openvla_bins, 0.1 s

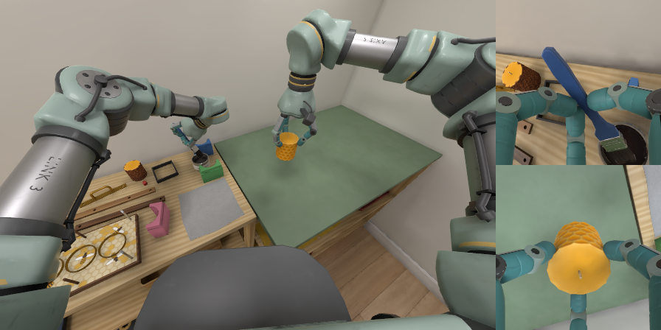R 124 -80 497, 0 70 71, -90 -31 30, 56, tips 0 -33 146, 30 18 147, -35 20 146. L -266 -115 668, -70 23 68, 41 -65 64, 7, tips 0 18 133, 8 -6 131, -4 -6 132. Base. Head -4 45. Camera 548, 0 -70 -71

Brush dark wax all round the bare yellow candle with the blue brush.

116 132 124 128 128 128 74 128 128 128 128 128 128 128 128 128 129 123 121 128 128 128 0 128 128 128 128 128 128 128 128 128 128 128 128 128 128
